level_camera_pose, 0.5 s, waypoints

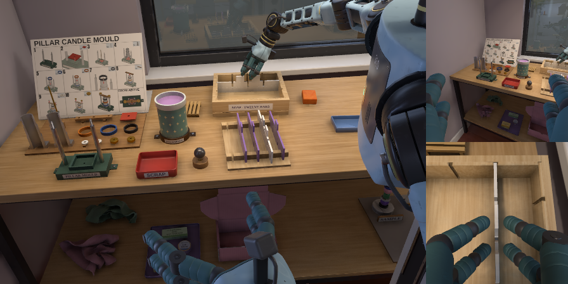R 108 576 1306, -50 87 4, 4 -2 100, 14, tips 19 -15 131, 19 15 131, -19 15 131, -19 -15 131. L -22 328 290, -46 8 88, 89 3 46, 112, tips 19 66 131, 19 -66 131, -19 -66 131, -19 66 131. Base. Camera 677, -3 57 82, 100 5 0
R527644576450587504504498600014t500500500i500500500m500500500r500500500 L495582323454508588589503546112t500500500i500500500m500500500r500500500 B500500500

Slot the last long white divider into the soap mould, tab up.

R523629561453587516530498596014 L495582322454507588589503546112
